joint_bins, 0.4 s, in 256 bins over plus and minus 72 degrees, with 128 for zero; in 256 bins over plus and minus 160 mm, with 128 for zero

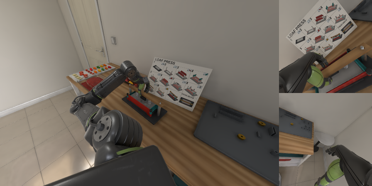R joints 155 72 -91 123 -68 107 -126, 279 -286 366, 0 0 -100, 100 0 0, 96, tips 15 -12 123, 21 106 124, 4 106 125, -13 107 122, -28 104 102. L joints 126 129 -95 127 70 -88 18, 237 548 121, -1 3 -100, -90 -44 0, 39, tips 15 -20 125, 24 -74 126, 6 -74 125, -10 -41 63, -21 -40 57. Torso joints 396. Base. Head 71 37. Camera 47 83 499, 26 75 -60, 94 -33 0

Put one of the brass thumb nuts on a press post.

128 128 128 128 128 128 128 255 128 128 128 128 128 128 128 128 128 128 128 128 128 128 128 127 120 134 129 132 122 136 107 128 129 127 128 128 128 128 127 128 128 130 129 128 128 129 128 128 128 128 128 128
